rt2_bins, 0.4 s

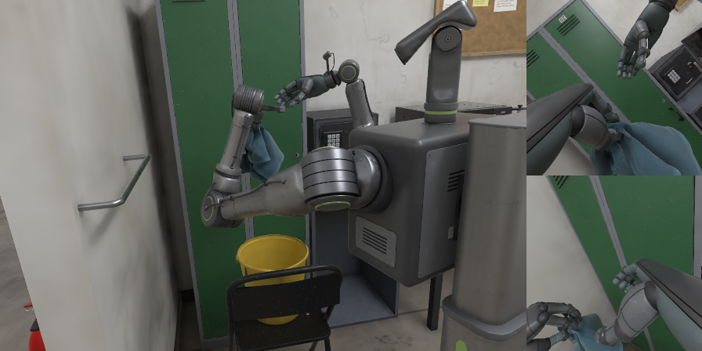R 698 0 1284, 10 82 -56, 99 -4 13, 96, tips 18 -1 148, 25 113 149, 5 113 149, -15 113 145, -33 114 127. L 674 137 1214, 57 -21 -79, -67 44 -60, 3, tips 14 -43 148, 25 -61 150, 6 -66 153, -15 -58 145, -33 -60 130. Camera -438 673 1400, 86 -42 -29, -46 -89 -6

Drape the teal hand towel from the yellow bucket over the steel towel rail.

0 80 121 68 179 138 119 40 128 128 128 128 128 128 128 128 128 128 128 128 128 128 128 130 135 191 105 110 136 255 128 128 128 128 128 128 128 128 128 128 128 128 128 128 128
